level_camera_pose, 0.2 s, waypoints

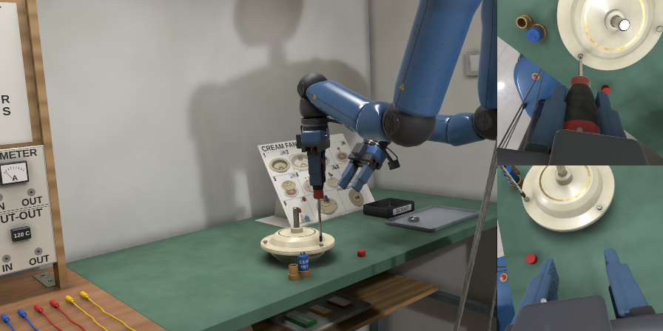R 268 272 1462, -59 74 -32, -48 0 88, 50. L 157 220 1290, 0 100 0, 37 0 93, 30. Base. Camera 438, -1 14 99, 100 6 0
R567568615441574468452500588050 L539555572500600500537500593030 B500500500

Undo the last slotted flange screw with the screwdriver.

L539555573500600500577500563000
